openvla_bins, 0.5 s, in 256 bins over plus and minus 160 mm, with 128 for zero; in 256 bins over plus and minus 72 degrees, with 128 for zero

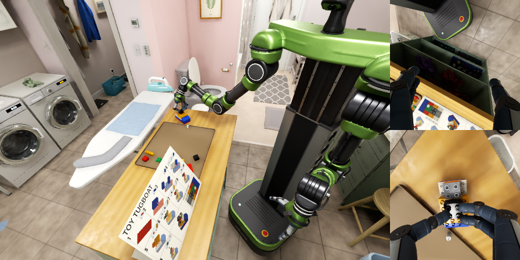R -112 -155 1430, 4 77 64, 79 -41 45, 14, tips 0 -16 129, 12 15 131, -12 15 131. L 345 363 738, -19 50 84, -4 85 -52, 126, tips 0 75 145, 12 -74 147, -12 -74 147. Base. Camera 880, -6 -76 -65

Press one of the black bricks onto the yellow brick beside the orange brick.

129 135 134 128 128 128 0 128 128 128 128 128 128 128 128 128 128 128 128 128 128 128 255 128 128 128 128 128 128 128 128 128 128 128 128
